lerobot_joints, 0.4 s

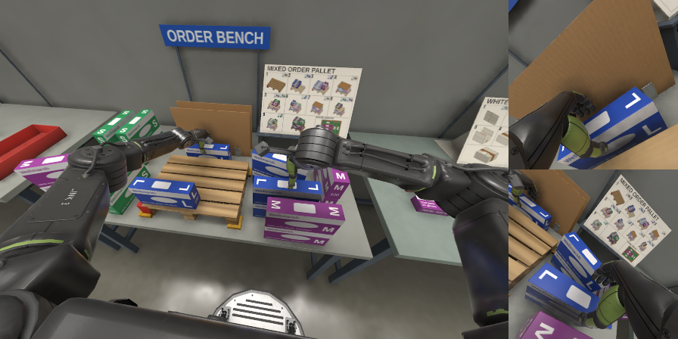R joints 81 29 -79 118 49 -96 82, 463 -53 253, 0 -1 -100, 100 1 0, 67, tips 15 5 124, 21 88 125, 4 88 125, -12 89 122, -27 91 109. L joints 78 34 -106 44 70 -16 34, 734 343 108, 28 0 -96, -96 0 -28, 64, tips 15 -7 125, 21 -86 125, 4 -86 126, -13 -87 122, -27 -88 109. Torso joints 405. Base. Camera 103 12 653, 67 9 -73, 14 -99 0
{"right_j1.pos": 81.5, "right_j2.pos": 29.1, "right_j3.pos": -79.3, "right_j4.pos": 117.9, "right_j5.pos": 49.0, "right_j6.pos": -96.0, "right_j7.pos": 82.1, "right_grip.pos": 70, "right_thumb_x.pos": 14.8, "right_thumb_y.pos": 5.5, "right_thumb_z.pos": 124.2, "right_index_x.pos": 21.0, "right_index_y.pos": 87.8, "right_index_z.pos": 125.2, "right_middle_x.pos": 4.1, "right_middle_y.pos": 88.0, "right_middle_z.pos": 125.3, "right_ring_x.pos": -12.4, "right_ring_y.pos": 89.2, "right_ring_z.pos": 121.7, "right_little_x.pos": -27.2, "right_little_y.pos": 90.8, "right_little_z.pos": 108.7, "left_j1.pos": 77.8, "left_j2.pos": 34.4, "left_j3.pos": -105.8, "left_j4.pos": 44.3, "left_j5.pos": 70.0, "left_j6.pos": -15.8, "left_j7.pos": 34.4, "left_grip.pos": 67, "left_thumb_x.pos": 14.6, "left_thumb_y.pos": -6.8, "left_thumb_z.pos": 124.5, "left_index_x.pos": 20.8, "left_index_y.pos": -86.2, "left_index_z.pos": 125.4, "left_middle_x.pos": 3.7, "left_middle_y.pos": -86.3, "left_middle_z.pos": 125.7, "left_ring_x.pos": -12.7, "left_ring_y.pos": -87.1, "left_ring_z.pos": 121.8, "left_little_x.pos": -27.3, "left_little_y.pos": -88.3, "left_little_z.pos": 109.4, "t1.pos": 404.8, "forward.pos": 0.0, "left.pos": 0.0, "turn_left.pos": 0.0}

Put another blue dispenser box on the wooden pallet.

{"right_j1.pos": 81.5, "right_j2.pos": 29.1, "right_j3.pos": -79.3, "right_j4.pos": 117.9, "right_j5.pos": 49.0, "right_j6.pos": -96.1, "right_j7.pos": 82.2, "right_grip.pos": 70, "right_thumb_x.pos": 14.6, "right_thumb_y.pos": 5.6, "right_thumb_z.pos": 123.9, "right_index_x.pos": 21.0, "right_index_y.pos": 88.0, "right_index_z.pos": 125.2, "right_middle_x.pos": 4.1, "right_middle_y.pos": 88.2, "right_middle_z.pos": 125.3, "right_ring_x.pos": -12.5, "right_ring_y.pos": 89.4, "right_ring_z.pos": 121.7, "right_little_x.pos": -27.2, "right_little_y.pos": 91.4, "right_little_z.pos": 108.4, "left_j1.pos": 75.4, "left_j2.pos": 32.5, "left_j3.pos": -105.4, "left_j4.pos": 40.8, "left_j5.pos": 70.5, "left_j6.pos": -13.7, "left_j7.pos": 33.1, "left_grip.pos": 56, "left_thumb_x.pos": 14.7, "left_thumb_y.pos": -14.4, "left_thumb_z.pos": 124.5, "left_index_x.pos": 20.8, "left_index_y.pos": -83.8, "left_index_z.pos": 125.4, "left_middle_x.pos": 3.7, "left_middle_y.pos": -82.5, "left_middle_z.pos": 125.7, "left_ring_x.pos": -12.6, "left_ring_y.pos": -79.1, "left_ring_z.pos": 121.8, "left_little_x.pos": -27.3, "left_little_y.pos": -79.3, "left_little_z.pos": 109.2, "t1.pos": 404.8, "forward.pos": 0.2, "left.pos": 0.2, "turn_left.pos": 0.0}
